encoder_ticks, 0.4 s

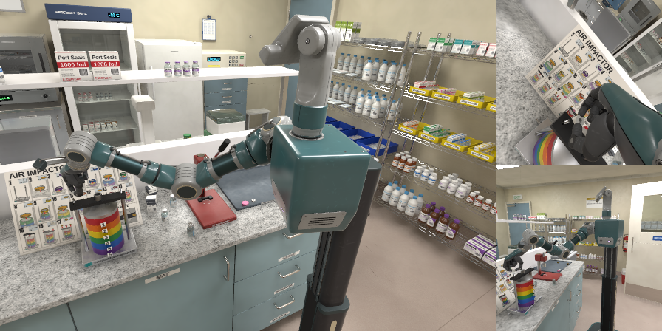R joints 54 14 -13 69 -9 -98 48, 704 -280 256, -1 0 -100, 64 -77 -1, 5, tips 18 31 107, 18 59 108, 6 44 71, -10 41 63, -21 39 57. Torso joints 890. Base. Camera 302 597 789, -17 -88 -45, -99 16 5
2661,2203,1897,2834,1941,935,2594,5,18,31,107,18,59,108,6,44,71,-10,41,63,-21,39,57,890,0,0,2048

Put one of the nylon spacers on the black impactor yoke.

2657,2202,1897,2833,1940,942,2596,3,18,32,106,18,56,107,6,44,71,-10,41,63,-21,39,57,890,0,0,2048
